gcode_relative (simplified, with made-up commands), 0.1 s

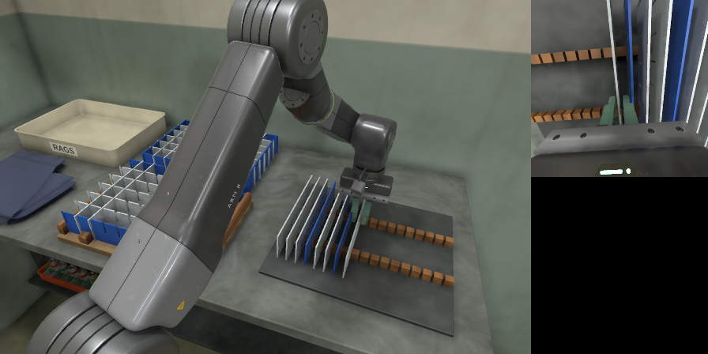R 623 -222 61, -1 0 -100, 4 100 0, 12. Base. Camera -76 -238 630, 78 29 -56, 35 -94 0

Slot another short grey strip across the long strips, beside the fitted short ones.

G91 G1 X-0.1 Y0.0 Z-0.5 A0.0 B0.0 C0.0 S0.3
